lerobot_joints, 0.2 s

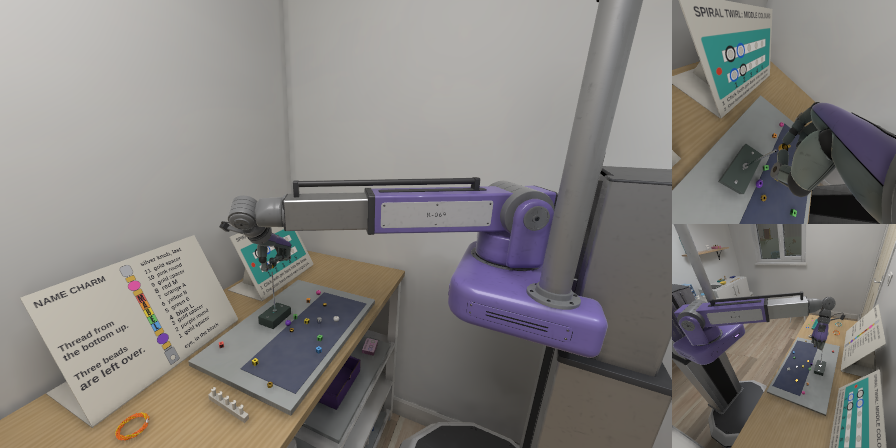R joints -31 89 177 -33 -106 113, 633 234 990, 0 0 -100, 6 -100 0, 0, tips 17 35 104, 19 59 104, 7 35 84, -9 30 76, -18 32 68. Torso joints 701. Camera 37 866 1398, 49 -82 -30, -86 -51 0
{"j1.pos": -31.3, "j2.pos": 89.2, "j3.pos": 176.7, "j4.pos": -33.2, "j5.pos": -105.6, "j6.pos": 113.5, "grip.pos": 0, "thumb_x.pos": 17.2, "thumb_y.pos": 34.9, "thumb_z.pos": 103.9, "index_x.pos": 18.6, "index_y.pos": 59.4, "index_z.pos": 104.4, "middle_x.pos": 6.6, "middle_y.pos": 34.9, "middle_z.pos": 83.7, "ring_x.pos": -8.8, "ring_y.pos": 30.3, "ring_z.pos": 75.6, "little_x.pos": -18.1, "little_y.pos": 31.9, "little_z.pos": 67.6, "t1.pos": 700.9}

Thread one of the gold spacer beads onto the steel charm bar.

{"j1.pos": -31.3, "j2.pos": 89.0, "j3.pos": 176.4, "j4.pos": -33.3, "j5.pos": -105.5, "j6.pos": 113.6, "grip.pos": 0, "thumb_x.pos": 17.2, "thumb_y.pos": 35.0, "thumb_z.pos": 104.1, "index_x.pos": 18.6, "index_y.pos": 57.7, "index_z.pos": 103.5, "middle_x.pos": 6.6, "middle_y.pos": 34.9, "middle_z.pos": 83.6, "ring_x.pos": -8.9, "ring_y.pos": 30.1, "ring_z.pos": 75.0, "little_x.pos": -17.4, "little_y.pos": 32.3, "little_z.pos": 68.2, "t1.pos": 700.8}
